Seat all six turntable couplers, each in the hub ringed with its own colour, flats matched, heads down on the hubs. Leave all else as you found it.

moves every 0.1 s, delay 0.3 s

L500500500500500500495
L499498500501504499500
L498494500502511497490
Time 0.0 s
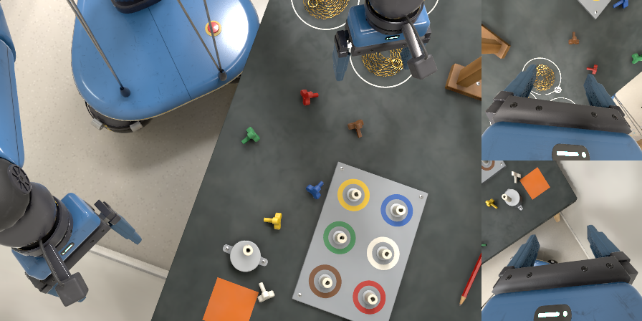C583 R453669235526589464431491428094e409646325 L550679308509597479401506485094e504649384

L496493499504520495500
L494495499507530492485
L494497499509535491500
L493499499509536492495
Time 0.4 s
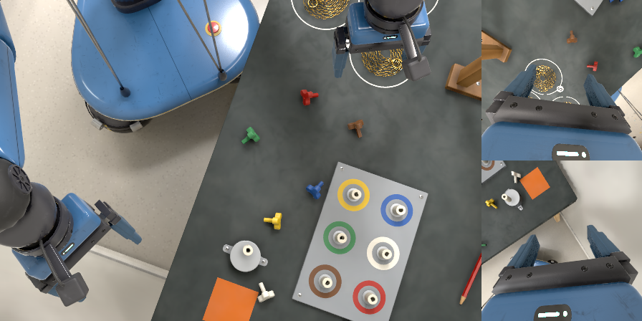C583 R453669235526589464431491428094e409646325 L549678308509598480400509496087e504649383

L493500499509536493500
L494500499509536493495
L494500499509536493500
L493501499510537494496
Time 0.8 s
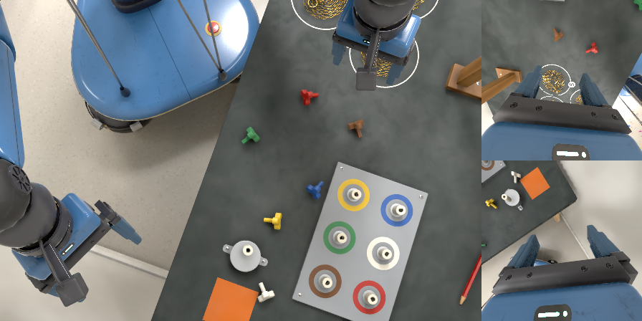C583 R453669235526589464431491428094e409646325 L546677307513598487414518548074e504649381

L493501498510537494500
L494501498510536494495
L494502499511536495500
L494502499512536495495
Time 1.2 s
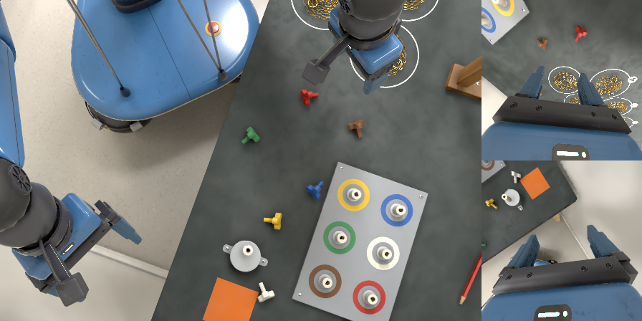C583 R453669235526589464431491428094e409646325 L544677307517598493455514588065e504648379

L493502499512536496500
L493502499512536496495
L494502499512536496500
L494502498513536497495
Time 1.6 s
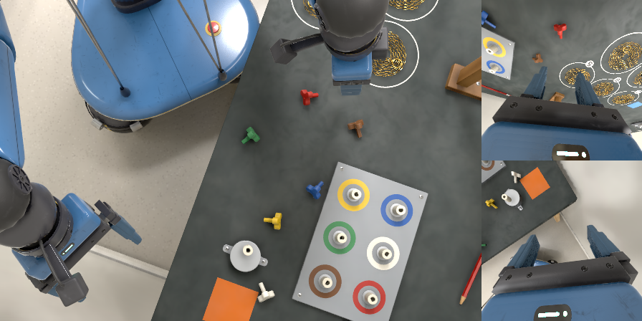C583 R453669235526589464431491428094e409646325 L541678306523597499509499600055e503648378

L494503498514536497500
L494503499514535497496
L494503499514535498500
L494503498514535498500
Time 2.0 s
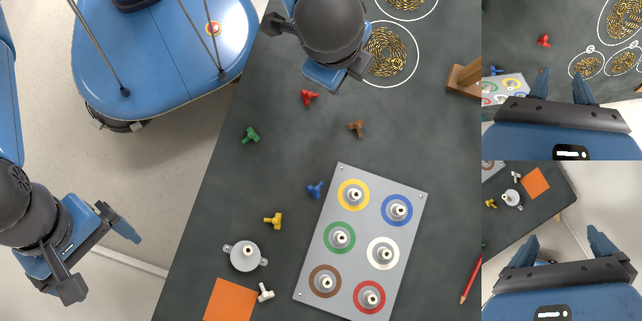C583 R453669235526589464431491428094e409646325 L539679306528596503553482583045e502648377

L494503498515535498500
L494503498516535498500
L493503498516535498500
L494503499517534499500
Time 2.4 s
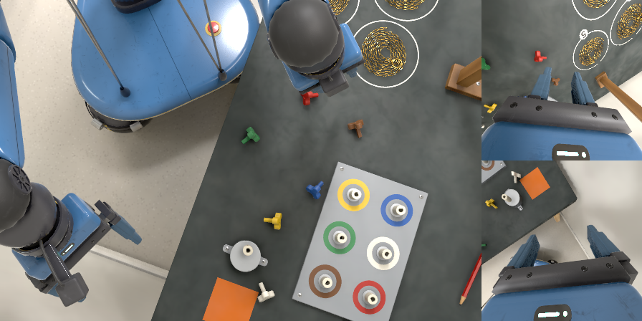C583 R453669235526589464431491428094e409646325 L536681305535593507588465531041e501648376

L494504499518534499500
L494505498518534499500
L494505498518533499500
L494505498518533499500
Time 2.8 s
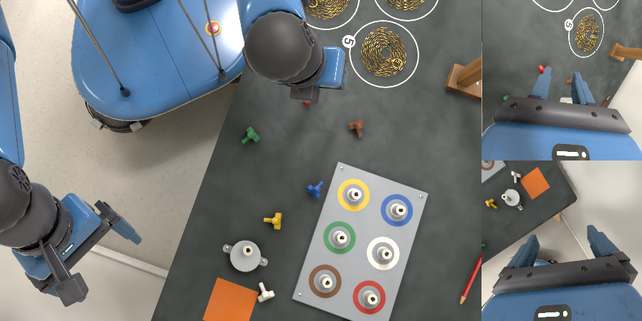C583 R453669235526589464431491428094e409646325 L533682304541591510590462481041e499648375

L494506498519533499500
L494507498520533500500
L495507498518528500500
L496507499513521499500
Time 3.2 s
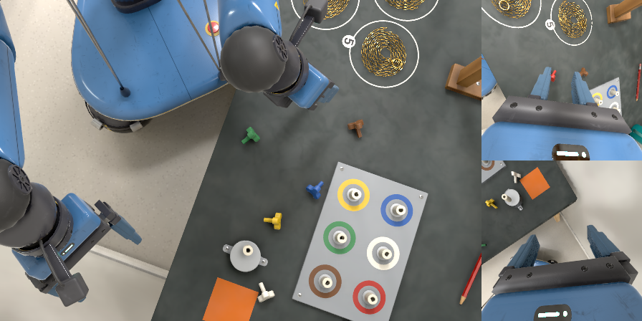C583 R453669235526589464431491428094e409646325 L530685303549586512562476425041e498648374

L497506500509514500500
L498505500505508500500
L499503500502504500500
L500502500
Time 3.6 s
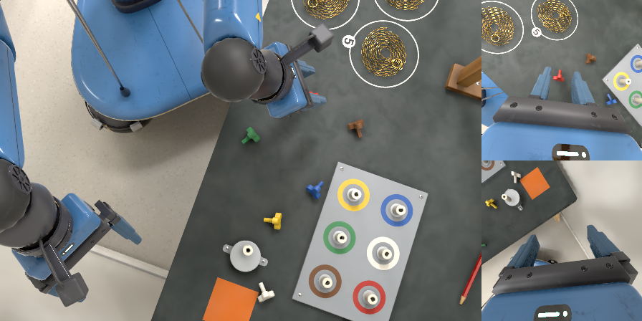C583 R453669235526589464431491428094e409646325 L528688302554583513529497404041e497647374

hold
hold
hold
L501505500
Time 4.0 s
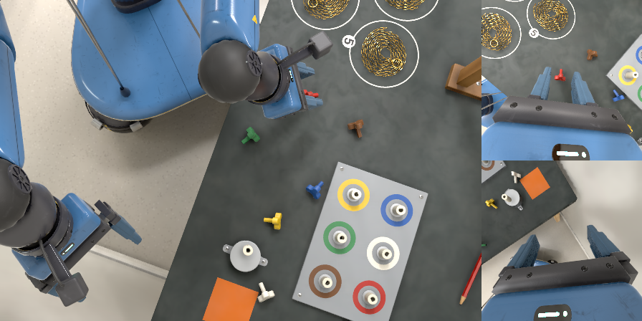C583 R453669235526589464431491428094e409646325 L528689302555583513523500403041e496648374

L502511501
L504518501
L504522500
L502518500
L501511500
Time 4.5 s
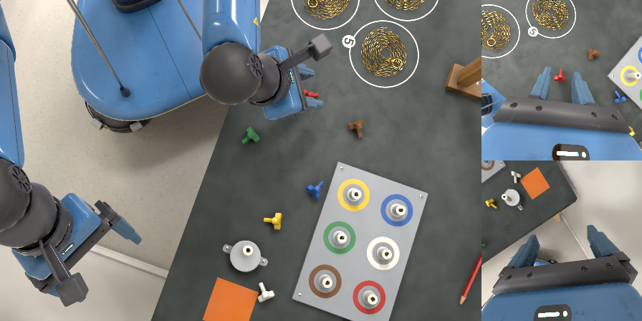C583 R453669235526589464431491428094e409646325 L528692302555583513523500403041e497648374

L500505501
L500502500
hold
L500500500
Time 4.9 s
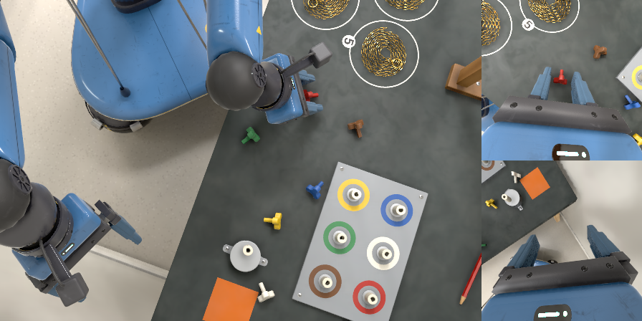C583 R453669235526589464431491428094e409646325 L530699302555583513523500403041e497648374

L500500500500500500483
hold
hold
hold
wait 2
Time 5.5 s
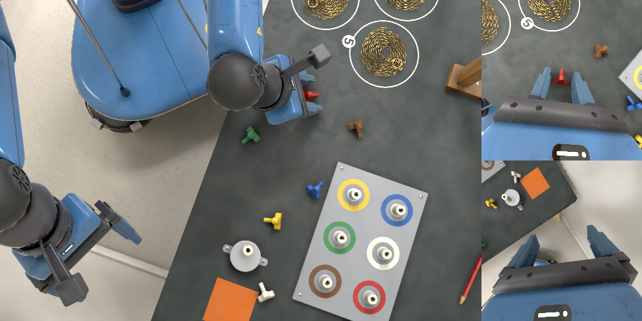C583 R453669235526589464431491428094e409646325 L530700302555583513523500403041e497648374

L500499500
L500495501
L500490501
L500484500
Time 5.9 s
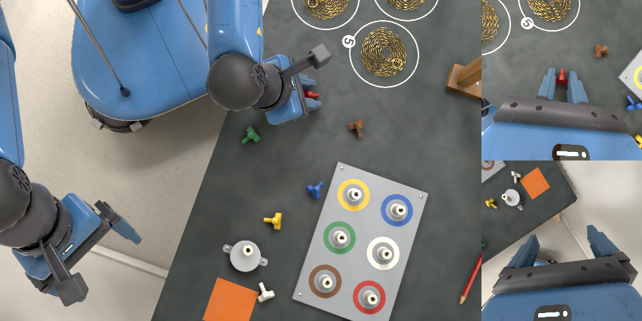C583 R453669235526589464431491428094e409646325 L530700302555583513523500403027e497648374

L500482500
L500484500
L500489500
L500494500
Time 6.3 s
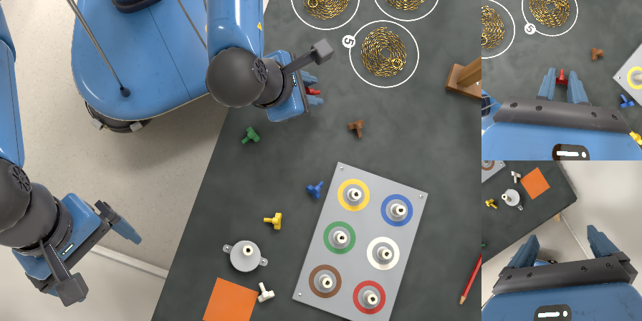C583 R453669235526589464431491428094e409646325 L530695302555583513523500403027e497648375

hold
hold
hold
L502494493498497502500
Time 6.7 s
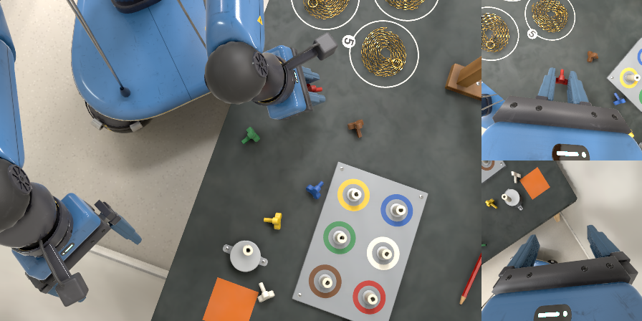C583 R453669235526589464431491428094e409646325 L530691302555583513523500403027e497648374

L504487484494493504500
L507481471490488508500
L509479461486485512500
L511479455484483514500
L511479453484482514500
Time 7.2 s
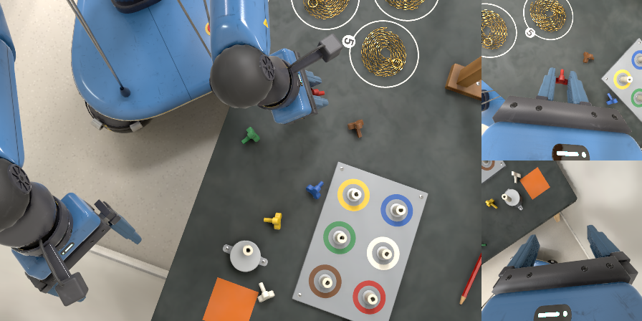C583 R453669235526589464431491428094e409646325 L531688299552585512528497404027e497647371

L511479452483481514500
L511480452483481514500
L511480452483482514500
L512480451483482514500
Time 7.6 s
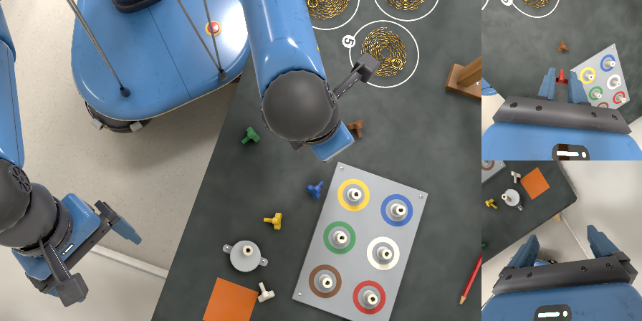C583 R453669235526589464431491428094e409646325 L535679280532595503553484417027e503641356

L512481451483482514500
L512480451482481514500
L512480450482481514500
L513480450482481514500
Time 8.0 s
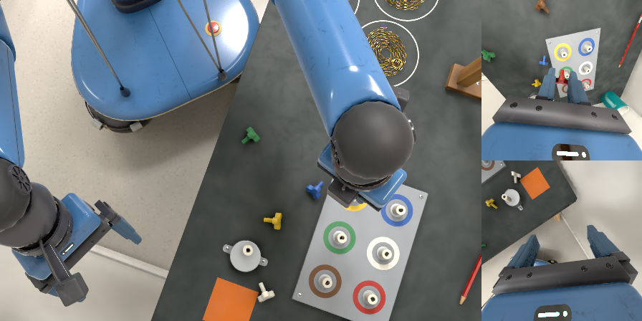C583 R453669235526589464431491428094e409646325 L540671259513598485578480440027e511632343

L513481450482481514500
L514482451483482514500
L511486460486485511500
L508491472489489508500
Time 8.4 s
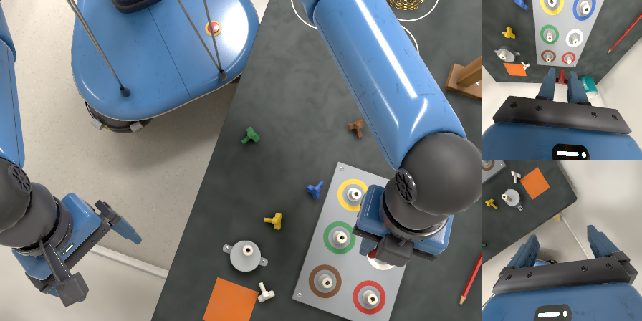C583 R453669235526589464431491428094e409646325 L546662237501592462595487470027e519622333

L504496485493494504500
hold
hold
hold
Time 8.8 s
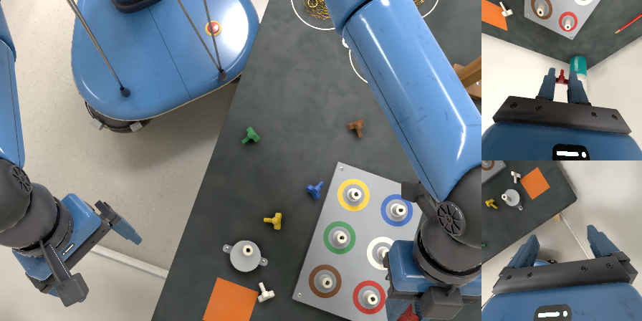C583 R453669235526589464431491428094e409646325 L551656219497582443600500494027e524613327

hold
hold
R500501500 L500502500
R500506500e500506500 L500506500e500506500
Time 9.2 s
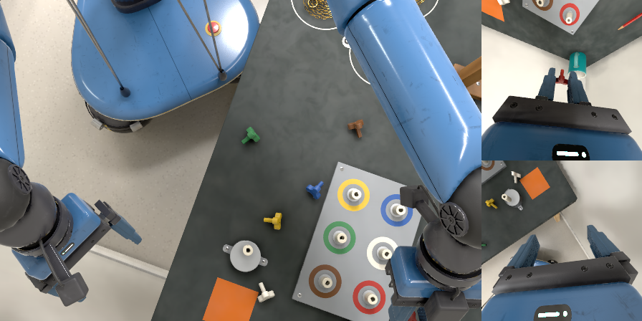C583 R453669235526589464431491428094e409646325 L552656218497581441600501496027e524613327

R500512501e500514500 L500512500e500513500
R500518501e500519500 L500519500e500519500
R500524500e499521501 L500524500e500521500
R500526500e499521502 L500525500e500521500
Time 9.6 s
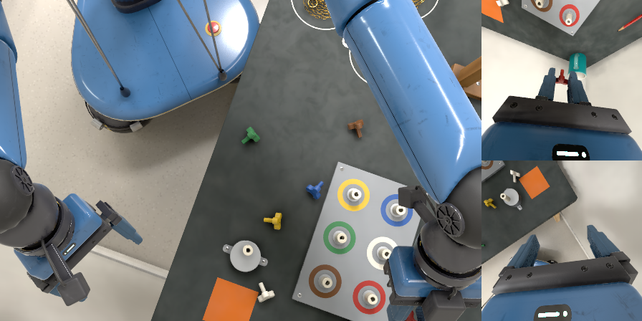C583 R453671235526589464431491428094e409647325 L552658218497581441600501496027e524614327

R500522500e500521501 L499522501e500520500
R500519500e500520500 L499519501e500520500
R499519500e500520500 L500519501e500519500
R499518501e500520500 L500517500e500519499
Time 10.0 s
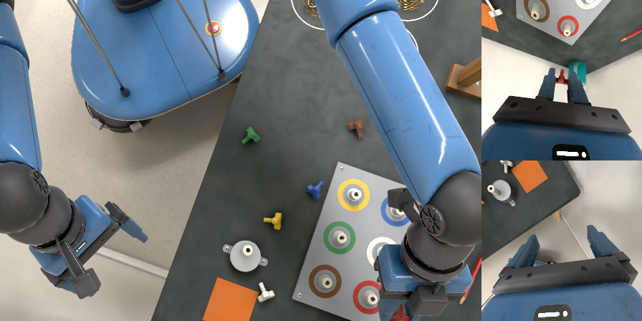C583 R453682235526589464431491428094e409656325 L552669218497581441600501496027e524622327

R500519501e500520500 L500519500e500519499
R500520500e500520500 L500520500e500519500
R500519500e500520500 L500519500e500519500
R500519500e500520500 L500518500e500520500
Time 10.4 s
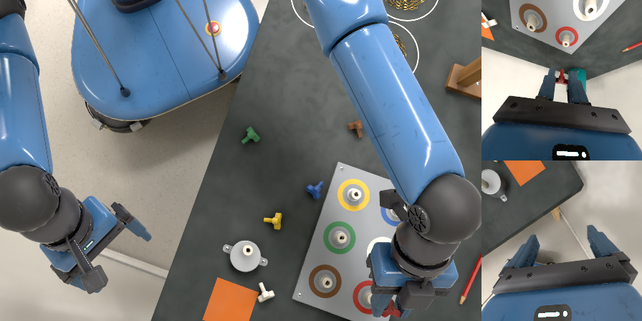C583 R453690235526589464431491428094e409664325 L551677218497581441600501496027e524631327

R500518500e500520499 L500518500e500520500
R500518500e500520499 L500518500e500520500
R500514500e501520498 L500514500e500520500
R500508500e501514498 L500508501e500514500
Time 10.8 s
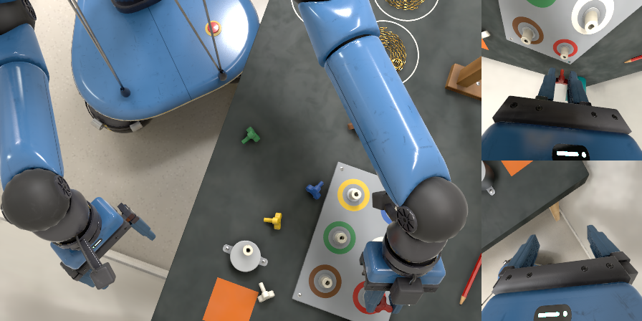C583 R453698235526589464431491428094e409673325 L551685218497581441600501496027e524640327

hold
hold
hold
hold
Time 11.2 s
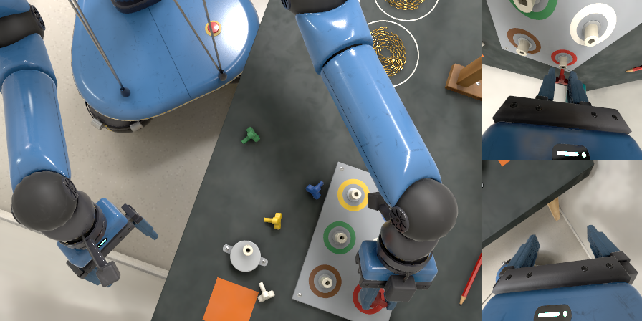C583 R453704235526589464431491428094e409681325 L552691218497581441600501496027e524648327

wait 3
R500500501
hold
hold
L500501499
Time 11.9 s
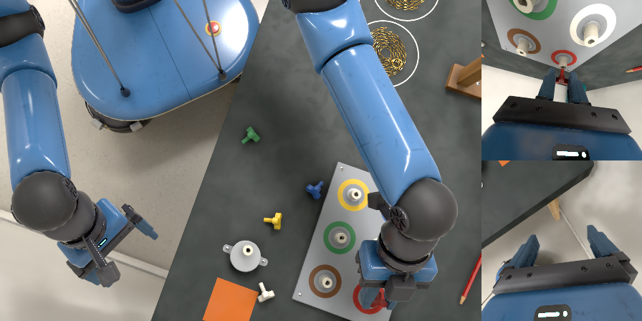C583 R453704235526589464431491428094e409681325 L552691218497581441600501496027e524648327

L500502498
L500502498
L500502500
L499503501
